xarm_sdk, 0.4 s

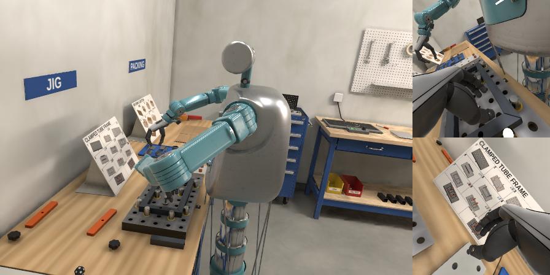R 462 -300 168, 0 0 -100, 94 35 0, 30, tips 15 24 124, 24 70 125, 7 70 125. L 267 121 109, -31 -10 -94, 1 99 -11, 38, tips 15 -21 124, 24 -73 126, 6 -73 126. Base. Camera 47 1239 733, 9 -95 -30, -99 -12 10
right.set_servo_cartesian([461.6, -299.8, 167.8, 179.8, -0.1, 110.3])
right.set_gripper_position(268)
right.move_thumb(15.2, 24.3, 124.0)
right.move_index(24.1, 69.6, 125.1)
right.move_middle(7.0, 69.5, 125.3)
left.set_servo_cartesian([266.6, 120.8, 109.0, -173.5, -18.1, 177.7])
left.set_gripper_position(334)
left.move_thumb(15.3, -20.5, 124.5)
left.move_index(23.9, -73.4, 125.7)
left.move_middle(6.3, -73.2, 125.6)
base.move(0.0, 0.0, 0.0)

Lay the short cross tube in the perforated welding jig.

right.set_servo_cartesian([461.7, -299.8, 168.0, 179.9, 0.0, 110.3])
right.set_gripper_position(266)
right.move_thumb(15.4, 23.5, 124.0)
right.move_middle(6.9, 69.6, 125.3)
left.set_servo_cartesian([252.5, 223.3, 103.4, -170.8, -24.7, 176.4])
left.move_thumb(15.4, -20.0, 124.5)
base.move(-0.1, 0.0, 0.0)
